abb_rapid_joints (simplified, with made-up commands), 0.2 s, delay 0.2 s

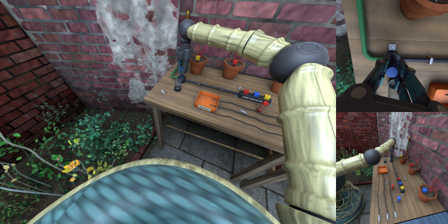R joints 106 0 80 65 109 88 -100, 819 226 84, 0 0 -100, -29 -96 0, 23. Torso joints 453. Camera 122 31 479, 60 26 -76, 40 -92 0
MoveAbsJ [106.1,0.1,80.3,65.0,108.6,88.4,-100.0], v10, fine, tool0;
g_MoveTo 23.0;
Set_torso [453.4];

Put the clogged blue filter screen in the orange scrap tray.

MoveAbsJ [109.7,4.1,81.9,70.6,110.7,90.6,-96.3], v300, fine, tool0;
g_MoveTo 19.6;
